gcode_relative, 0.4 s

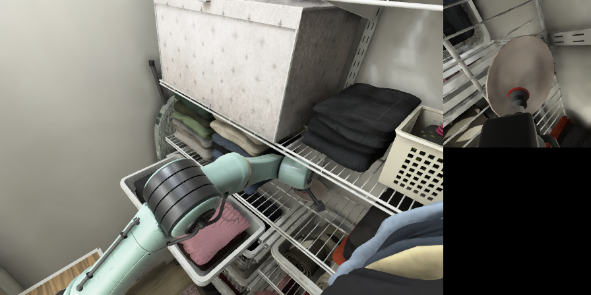R 964 -191 210, 62 3 -78, 78 -15 61, 0. Camera 347 -402 793, 56 58 -59, 74 -67 4

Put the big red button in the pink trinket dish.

G91 G1 X7.3 Y0.3 Z-11.4 A-0.4 B2.2 C0.4 S0.0
